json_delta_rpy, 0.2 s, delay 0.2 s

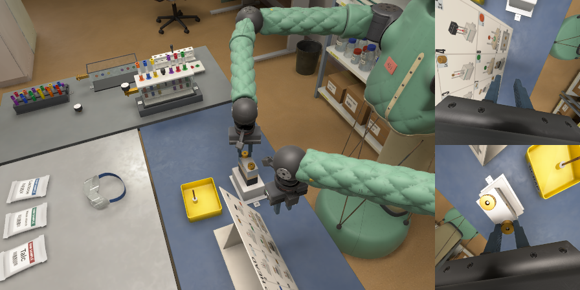R 770 55 977, 0 0 -100, 96 -28 0, 25. L 750 348 1041, 1 0 -100, -100 -7 -1, 29. Camera 1017 800 1863, -13 -67 -73, -96 26 -6

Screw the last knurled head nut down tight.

{"right": {"position": {"x": -0.3, "y": -0.8, "z": -0.1}, "rotation": {"roll": 0.0, "pitch": 0.0, "yaw": -16.2}, "grip": 0.00}, "left": {"position": {"x": 0.0, "y": 0.1, "z": 0.0}}}
